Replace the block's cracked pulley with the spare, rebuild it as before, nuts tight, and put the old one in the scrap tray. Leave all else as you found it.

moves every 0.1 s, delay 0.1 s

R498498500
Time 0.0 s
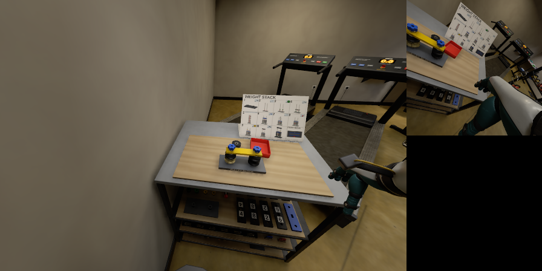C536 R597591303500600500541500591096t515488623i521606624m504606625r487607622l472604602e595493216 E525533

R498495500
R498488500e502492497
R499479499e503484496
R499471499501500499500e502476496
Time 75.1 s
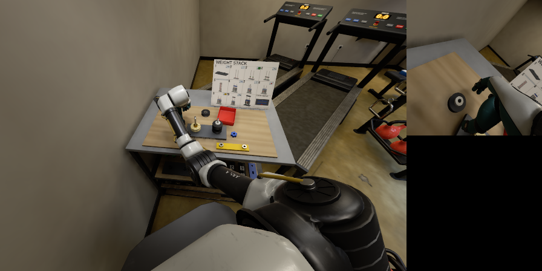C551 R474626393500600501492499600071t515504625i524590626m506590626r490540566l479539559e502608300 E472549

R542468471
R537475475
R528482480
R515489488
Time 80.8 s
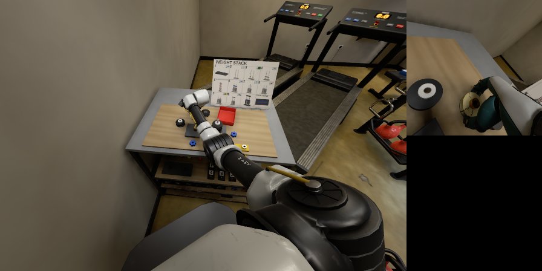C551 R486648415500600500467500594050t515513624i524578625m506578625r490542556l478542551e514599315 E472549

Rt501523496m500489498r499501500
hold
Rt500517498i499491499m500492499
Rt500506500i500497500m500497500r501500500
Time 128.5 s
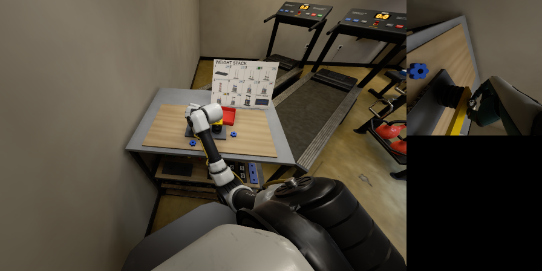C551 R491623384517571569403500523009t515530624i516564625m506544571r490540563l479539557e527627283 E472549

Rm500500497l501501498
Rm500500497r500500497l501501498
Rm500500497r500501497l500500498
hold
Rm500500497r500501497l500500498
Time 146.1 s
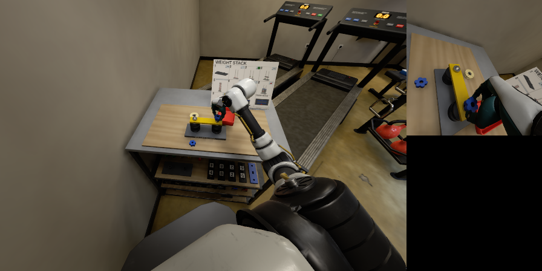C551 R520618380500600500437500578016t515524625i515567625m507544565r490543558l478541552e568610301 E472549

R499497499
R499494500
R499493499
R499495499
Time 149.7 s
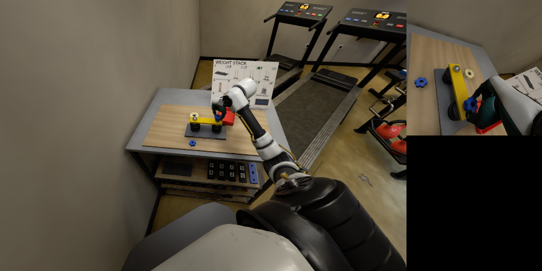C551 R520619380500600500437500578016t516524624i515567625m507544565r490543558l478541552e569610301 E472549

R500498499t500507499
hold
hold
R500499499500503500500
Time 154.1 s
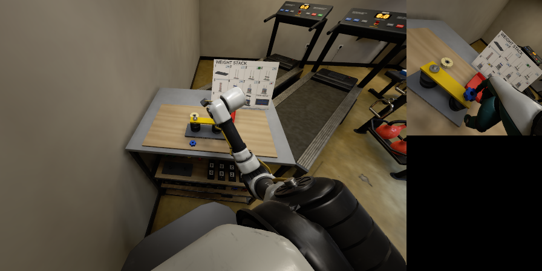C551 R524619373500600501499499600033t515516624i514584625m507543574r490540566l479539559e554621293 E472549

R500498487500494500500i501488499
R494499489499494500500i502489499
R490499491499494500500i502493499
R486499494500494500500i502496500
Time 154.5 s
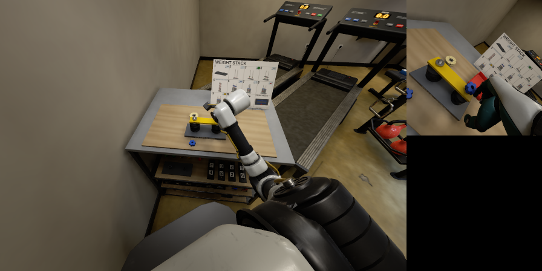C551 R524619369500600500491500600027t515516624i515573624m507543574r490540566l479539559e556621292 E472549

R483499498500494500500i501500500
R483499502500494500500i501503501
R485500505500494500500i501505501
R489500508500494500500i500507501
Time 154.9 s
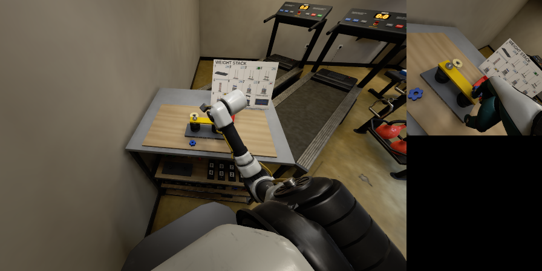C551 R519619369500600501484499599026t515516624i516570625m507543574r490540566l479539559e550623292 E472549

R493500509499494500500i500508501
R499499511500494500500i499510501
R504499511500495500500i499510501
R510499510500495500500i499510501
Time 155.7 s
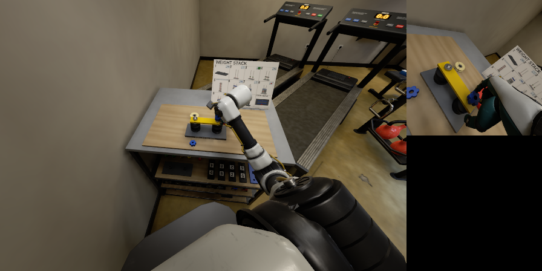C551 R523619376500600500468500595034t515516624i516586626m507543574r490540566l479539559e566615296 E472549

R515498494500496500500i498495499
R510498491500495500500i499492499
R505498489500495500500i500492500
R499498488500495500500i501491500
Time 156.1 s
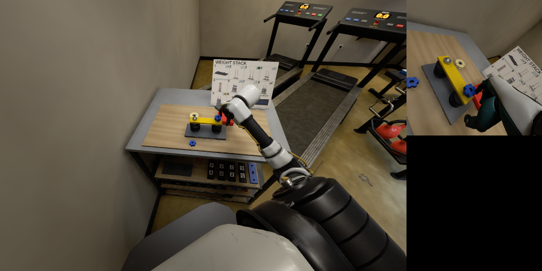C551 R528619373500600500462500593033t515516624i513584625m507543574r490540566l479539559e579609294 E472549

R494498488500495500500i501491500
R489499489500494500500i502493500
R485499491500494500500i502495500
R482499494500494500500
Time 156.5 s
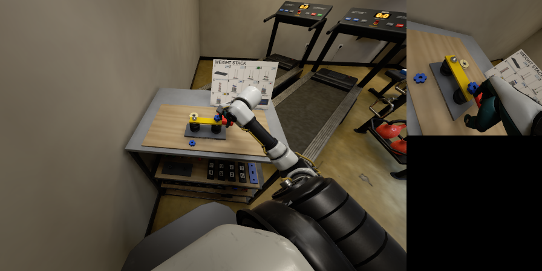C551 R525619370501600500456500590027t515516624i514572624m507543574r490540566l479539559e579609293 E472549

R482499499500494500500i501503501
R485500503500494500500i501506501
R489500507500494500500i501507501
R494500509500494500500i500508501
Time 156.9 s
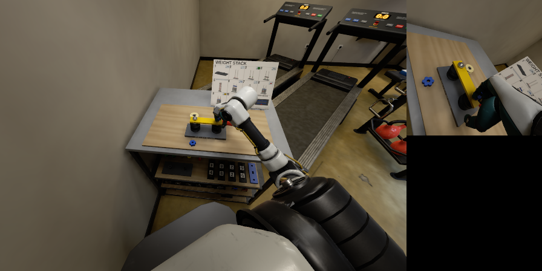C551 R520619370501600500449500586027t515516624i516572625m507543574r490540566l479539559e573613295 E472549

R498500511500494500500i500509501
R504500512500495500500i499510501
R509499514500495500500i498510500
R513499513500495500500i498507500
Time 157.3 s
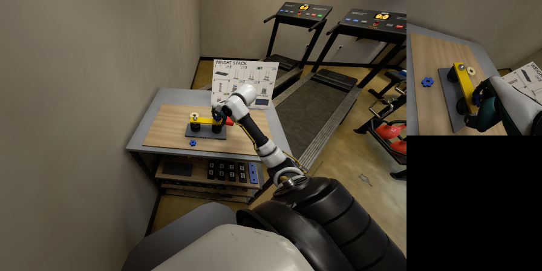C551 R521619375500600500442500582031t515516624i517581626m507543574r490540566l479539559e574610297 E472549

R516499510500495500500
R517499505500495499500i497499500
R516498501500496499500i497495499
R513498496500495500500i498492499
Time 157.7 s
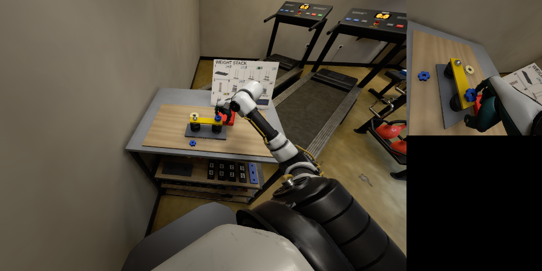C551 R527620377500600500437500577034t515516624i514587626m507543574r490540566l479539559e583603298 E472549

R510498493500495500500i500491499
R505498490501495500500i501491500
R500498488500495500500i502491500
R494498486500494500500i502492500
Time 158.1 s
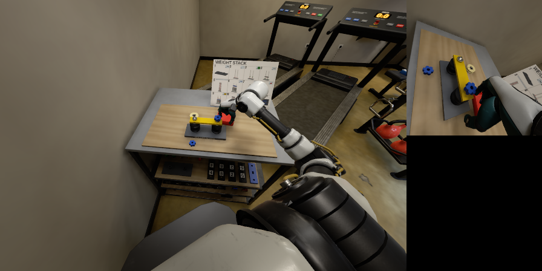C551 R530619375501600501432500573031t515516624i513579625m507543574r490540566l479539559e592595296 E472549

R489499486500494500500i502494500
R485499487500494500500
R484499491499494500500i501503501
R484500497499494500500i501506501
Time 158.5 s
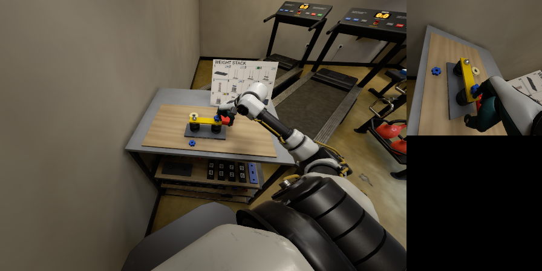C551 R526619371500600500427500568026t515516624i515570624m507543574r490540566l479539559e591596296 E472549

R487500502500494500500i501507501
R490501506500494500500i500508501
R494500509500494500500i500509501
R497500513500495500500i499510501
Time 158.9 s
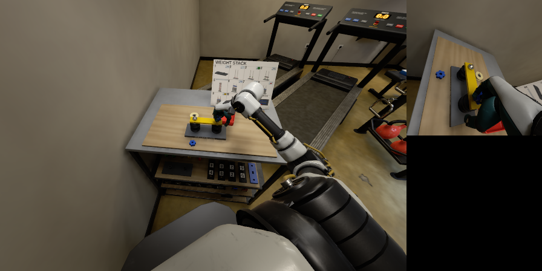C551 R522620372500600500421500561027t515516624i517572625m507543574r490540566l479539559e584601298 E472549

R502499515500495500500i498511501
R507499517500495499500i498508500
R511499515500495499500
R513499512500495499500i497499499
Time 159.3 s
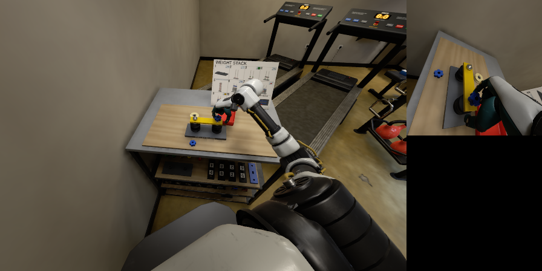C551 R524620378500600500417500555034t515516624i516586626m507543574r490540566l479539559e582601301 E472549

R514499508500495500500i498496499
R514498503500495500500i498493499
R512498498501495500500i499491500
R509498493501495499500i500491500
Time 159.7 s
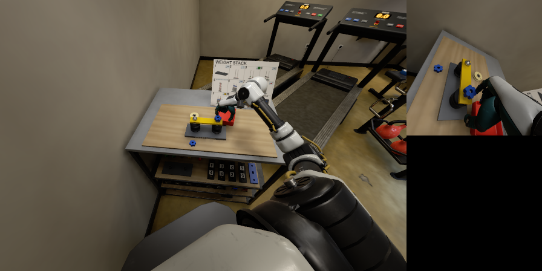C551 R529620380500600500413500549034t515516624i513585625m507543574r490540566l479539559e585597302 E472549

R505498489500495499500i501490500
R501499486499495500500i502489500
R496499484499494500500i502493500
R491499483500493500500
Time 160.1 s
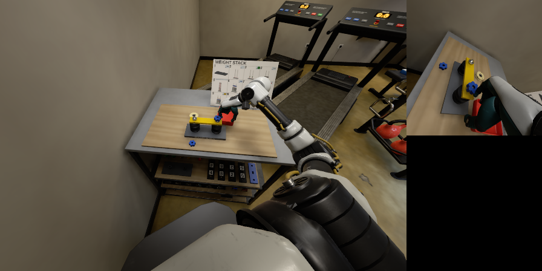C551 R530620376500600500410500544027t515516624i514572625m507543574r490540566l479539559e590593300 E472549

R488499486500493500500i502502501
R486499490500494500500i501505501
R486500495500494500500i501508501
R488500501500494500500i500509501
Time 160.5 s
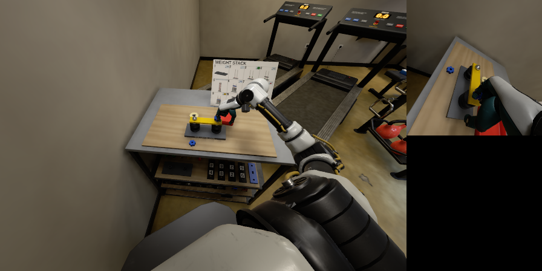C551 R527620372500600501407500536026t515516624i516571625m507543574r490540566l479539559e589595301 E472549

R490500506499495500500i500509501
R493500510500495500500i499509500
R496499514500495500500i499509500
R500499517500495499500i498508500
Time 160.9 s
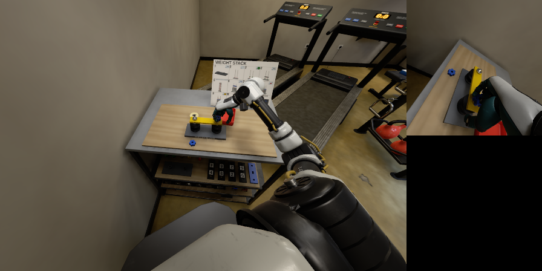C551 R524620375500600500404500529030t515516624i517579625m507543574r490540566l479539559e581599304 E472549

R500499517500495499500
R491499511i497501500
R483498504i497497500
R485498499i499495500
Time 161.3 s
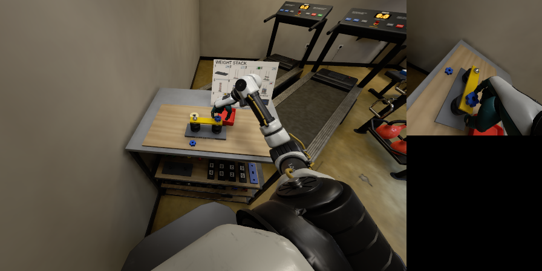C551 R521620380500600500403500524033t515516624i514584626m507543574r490540566l479539559e571602308 E472549

Ri501495500
R499498498
hold
hold
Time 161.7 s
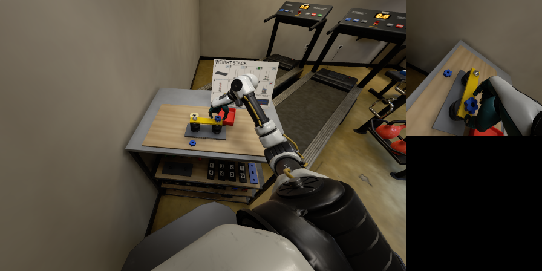C551 R520620380501600500403501525030t515516624i515579626m507543574r490540566l479539559e569603308 E472549

hold
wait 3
R500499498500499500500t501506500i500493500
R500499499500498500500t501511500i500488500
R500498499500498500500t500511500i500487500
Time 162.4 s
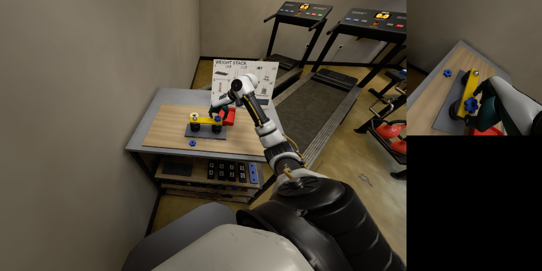C551 R520620380501600500403501524026t515518624i515575626m507543574r490540566l479539559e569602308 E472549

Rt500510500i500494500
Rt500502500
R499498499500503500500t501508498i502488497m500500499r500500499l500501499
R499499499500519500500t502518494i504477492m500500497r500500497l501501498
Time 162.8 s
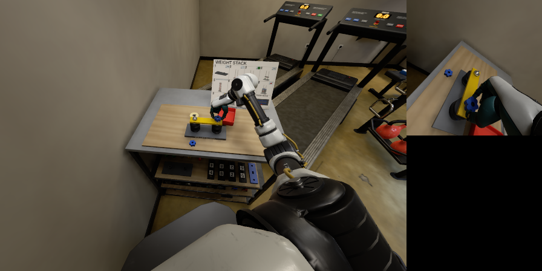C551 R520620380500600500403501523016t515525625i515569626m507543574r490540566l479539559e569602308 E472549

R499499499501536500500t503526491i505471489l501501497
R500498498501537500500m500500497r500500497
R499498497501529500500t504528491i501472489m500500497r500500497l500500498
R498498496500522500500t508527491m500500497r500500497l500500498
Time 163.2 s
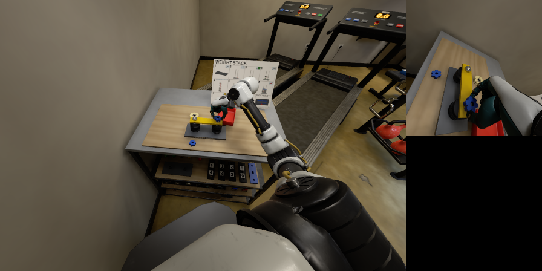C551 R520620380500600500420500560012t511527623i525565626m507543570r490540563l479540556e572607302 E472549

R498498496500520500500t511526491i494473488m500500497r500500497l500500498
R498497496500520500500t514526491i492473488m500500497r500500497l500501498
R498497497500521500500t516526491m500500497l500501498
R500498499500521500500i501473489m500500497r500501497l500501498
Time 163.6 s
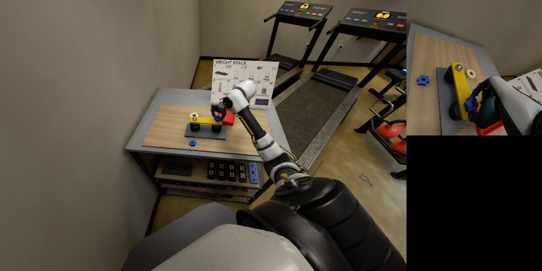C551 R520620380500600500440500580013t510527624i520565626m507543566r490540559l478540553e567612299 E472549

R499498498500520500500
R499498498500513500500t516527490i499472488m500501498l500501498
R499498498500507499500
Rt517528490i501473489m500501499r500501499
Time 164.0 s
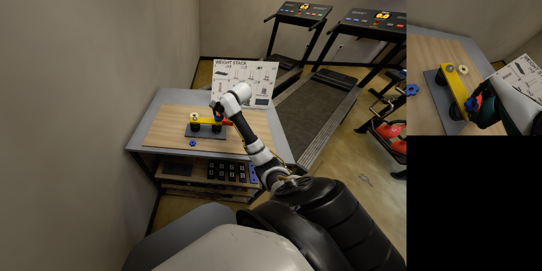C551 R520620380500600500458500591013t510526624i518565626m507544563r490541557l478541551e562615298 E472549

hold
Rt518528490i503474490r499502499
R502497499500501500500
hold
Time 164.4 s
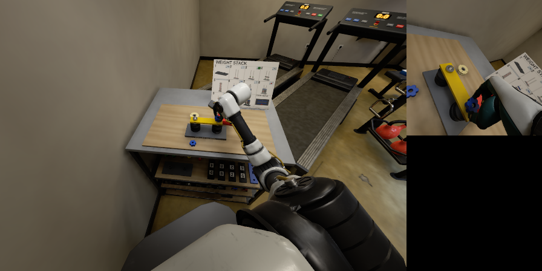C551 R520620379500600500458500591014t509526624i515566625m507545563r490542556l478542551e561615298 E472549

hold
hold
R500498498500500500500
hold
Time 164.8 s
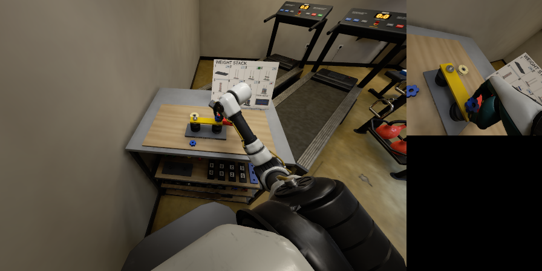C551 R520620379500600500457500590014t509526624i515566625m507545563r490543556l478542551e562615298 E472549

hold
hold
R501498499501496499500t512518495i502484495
R502497499501489499500t502503500i500497500
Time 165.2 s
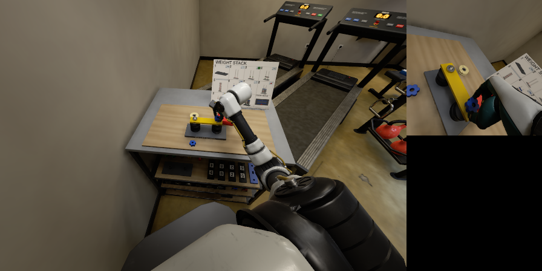C551 R519620380500600500455500589014t510526624i515566625m507545563r490543556l478542551e563614299 E472549

R502497499500487499500t500498500i500502500
R501496499500489500500t499496500i500503500
R501487499500493500500t499492499i500507499m500500502r500499501l500499501
R499476498500496500500t501488500i500512499m500499506r500499502
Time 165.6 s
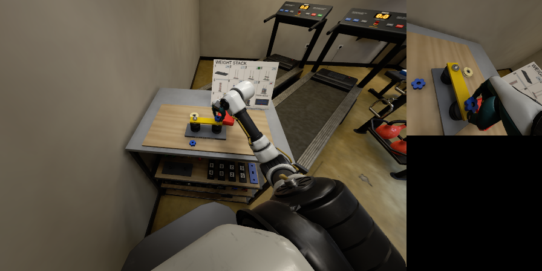C551 R520619380500600500442500581021t511522624i515571626m507545563r490543556l478542551e568611300 E472549

R493472496501495500500t503492500r500498506l501498505
R486477491500492500500t503497501i500505500m499500506r500499504l501499504
R475492485500488500500t502501500i500499500m499500506l501499506
R467506480500486500500t502501500r501498503
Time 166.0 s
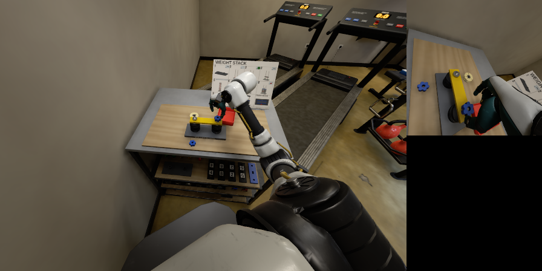C551 R515611377500600500434500575032t514515624i515579625m506544571r490541561l478540556e564609304 E472549

R462519477500484500500m500500503r501498503l501499504
R462525477500483500500r500499503l500500502
R462530477500482500500l500500501
R464532478500482500500r500501501
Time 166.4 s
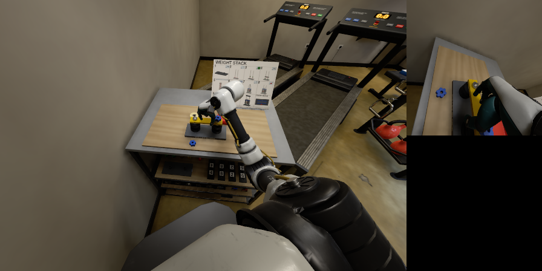C551 R501621368500600500418500558031t515515624i515578625m506544574r490539564l478539559e549619298 E472549

R466533478500482500500r500501501
R469533480500483500500r500501502
R474529484500486500500
R482522489500490500500
